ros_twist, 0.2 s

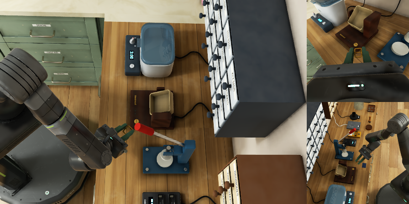R 297 -419 73, 84 2 -54, 3 -100 -1, 25. Camera 24 -727 1275, 32 24 -92, 70 -71 5

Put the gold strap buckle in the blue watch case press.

twist: {linear: {x: -0.048, y: -0.133, z: -0.002}, angular: {x: 0.00, y: -0.01, z: -0.93}}
gripper: {position: 0.019}
